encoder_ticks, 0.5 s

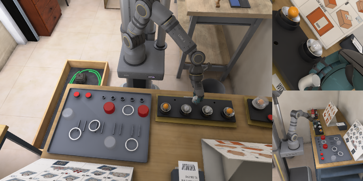R joints -41 16 15 110 -51 37 80, 375 342 938, 0 0 -100, 98 21 0, 20, tips 13 20 105, 21 53 106, 5 54 105. Torso joints 514. Base. Camera 871 110 1735, -55 -8 -83, -10 99 -3
1578,2225,2220,3303,1463,2470,2959,20,13,20,105,21,53,106,5,54,105,514,0,0,2048

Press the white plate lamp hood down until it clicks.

1580,2221,2222,3301,1470,2473,2950,5,14,31,103,19,46,104,6,49,104,514,0,0,2048
